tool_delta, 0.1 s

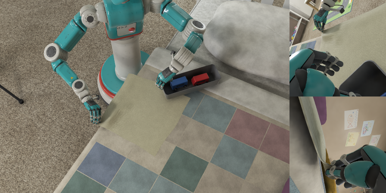R -249 1289 699, 12 61 -79, 66 -64 -39, 0, tips 12 29 83, 15 33 83, 2 31 84, -8 29 80, -18 30 72. L 22 1226 837, -1 100 0, 92 1 38, 42, tips 10 1 82, 13 -51 83, 3 -51 83, -8 -51 80, -18 -52 72. Camera 1308, -4 85 53, 100 5 0

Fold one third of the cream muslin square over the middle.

R500500500500500500501t507542462i494473481m503485490r500500500l500500500 L501496500500500507490t500489500i500500500m500500500r500500500l500500500
